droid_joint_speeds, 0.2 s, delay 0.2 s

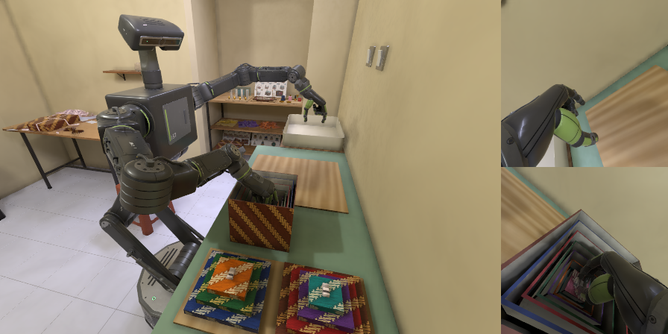R joints 84 43 -101 123 -145 74 -91, 464 -116 97, 7 2 -100, 100 5 7, 9, tips 16 35 124, 24 59 125, 7 59 125, -9 40 59, -20 38 54. L joints 116 55 -110 82 87 -60 29, 603 351 280, 1 0 -100, -100 -1 -1, 43, tips 15 -7 125, 15 -86 126, 6 -44 75, -10 -40 66, -21 -39 60. Torso joints 413. Base. Camera 574 -729 581, -22 85 -47, 97 25 0

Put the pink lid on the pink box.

[-0.04, 0.00, -0.02, -0.01, -0.06, -0.02, 0.02, 1.00, 0.000, 0.000, 0.000, 0.000, 0.000, 0.000, 0.000, 0.000, 0.000, 0.000, 0.000, 0.000, 0.000, 0.000, 0.000, 0.00, 0.00, 0.00, 0.00, 0.00, 0.00, 0.00, 0.56, 0.000, 0.000, 0.000, 0.000, 0.000, 0.000, 0.000, 0.000, 0.000, 0.000, 0.000, 0.000, 0.000, 0.000, 0.000, 0.000, 0.000, 0.000, 0.00]
